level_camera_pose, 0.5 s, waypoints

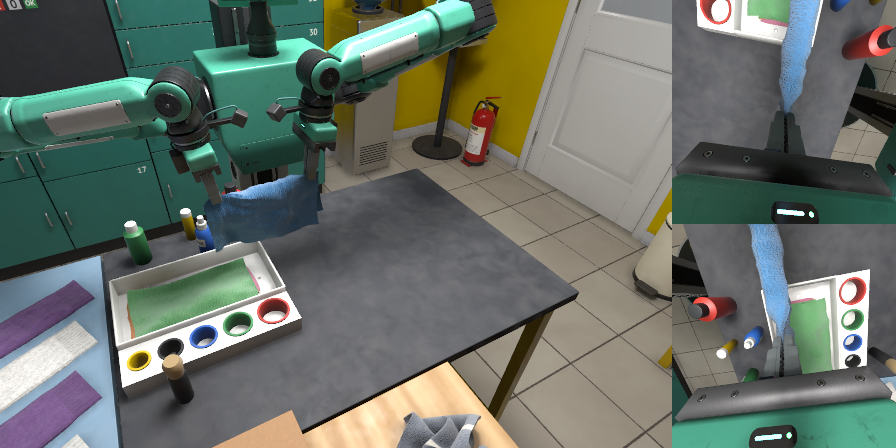R -232 451 668, 13 99 7, 46 0 -89, 3. L -52 453 761, -11 99 -7, -45 1 89, 2. Base. Camera 667, 1 61 79, 100 -1 0
R442613417513599507546500411003 L487613440489599493455501589002 B500500500

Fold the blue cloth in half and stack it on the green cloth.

R419614406512599506546500411005 L464614429488599493454501589000
